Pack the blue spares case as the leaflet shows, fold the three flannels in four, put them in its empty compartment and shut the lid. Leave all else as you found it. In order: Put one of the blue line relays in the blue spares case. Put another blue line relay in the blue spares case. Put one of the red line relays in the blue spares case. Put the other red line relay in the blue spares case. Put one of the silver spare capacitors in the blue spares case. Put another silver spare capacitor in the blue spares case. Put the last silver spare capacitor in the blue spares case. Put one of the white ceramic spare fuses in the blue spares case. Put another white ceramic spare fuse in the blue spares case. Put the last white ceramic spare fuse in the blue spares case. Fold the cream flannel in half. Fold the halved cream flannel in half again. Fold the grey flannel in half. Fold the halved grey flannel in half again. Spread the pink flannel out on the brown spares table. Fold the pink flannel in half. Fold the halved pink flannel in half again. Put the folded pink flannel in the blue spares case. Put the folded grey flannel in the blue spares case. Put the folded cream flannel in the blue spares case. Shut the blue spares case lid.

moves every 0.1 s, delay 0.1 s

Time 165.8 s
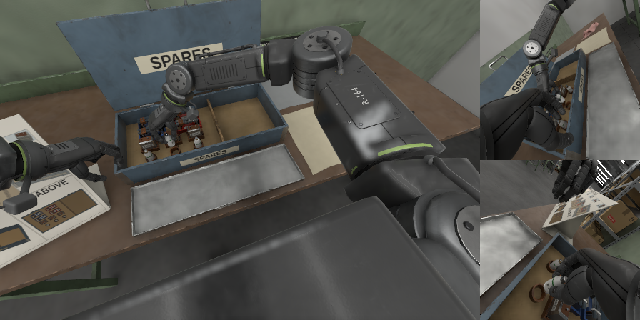C558 R445611337499600500406499467010t513528604i520550605m505551605r492536547l482535543e537549330 L427590299504600507447508416030t512483604i519439605m505440605r492467555l482467550e373542214 E480558

R501503499
R501506500
R502509500
R502511499501500501500
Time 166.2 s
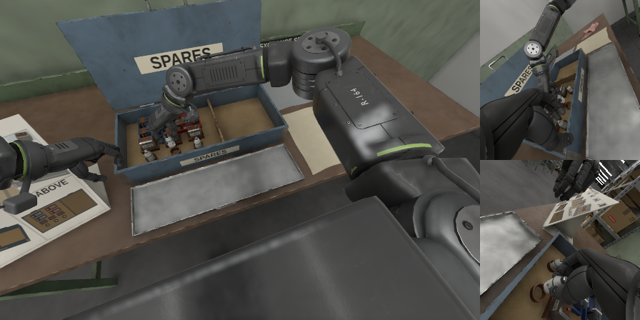C558 R445612337499600500406499467010t513528604i520550605m505551605r492536547l482535543e537550330 L427590299504600507447508416030t512483604i519439605m505440605r492467555l482467550e373542214 E480558

R502513499
R502512499
R501511499
R501508499
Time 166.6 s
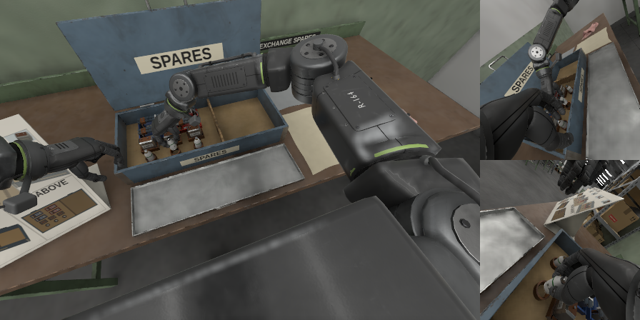C558 R445616337499600501406499467010t513528604i520550605m505551605r492536547l482535543e537552330 L427590299504600507447508416030t512483604i519439605m505440605r492467555l482467550e373542214 E480558

R501506499
hold
hold
hold
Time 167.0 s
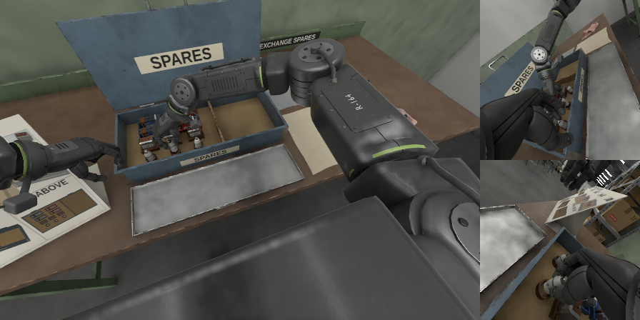C558 R445618337499600501406499467010t513528604i520550605m505551605r492536547l482535543e536553330 L427590299504600507447508416030t512483604i519439605m505440605r492467555l482467550e373542214 E480558

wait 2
R501500500
R501502500t500514496
R501503499
R501504499
R501504499
